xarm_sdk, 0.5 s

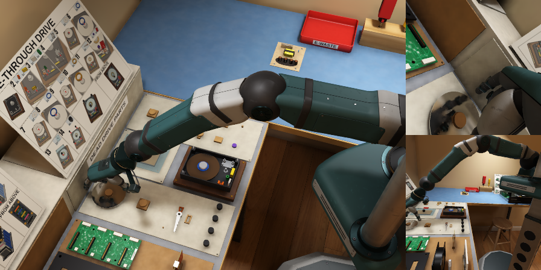R 395 644 36, 7 -3 -100, 38 92 0, 71, tips 15 -12 123, 16 105 123, 6 43 74. Base. Camera -340 606 1145, 59 -19 -79, -31 -95 0
arm.set_servo_cartesian([395.0, 643.7, 35.8, -179.9, 4.5, 157.6])
arm.set_gripper_position(629)
arm.move_thumb(15.0, -11.7, 123.0)
arm.move_index(15.7, 105.4, 123.5)
arm.move_middle(6.3, 43.5, 74.0)
base.move(0.0, 0.0, 0.0)

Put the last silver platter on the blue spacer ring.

arm.set_servo_cartesian([394.8, 643.4, 13.3, -179.9, 4.5, 157.6])
arm.move_thumb(14.7, -11.4, 122.7)
arm.move_middle(6.3, 43.5, 73.8)
base.move(0.2, 0.0, 0.0)
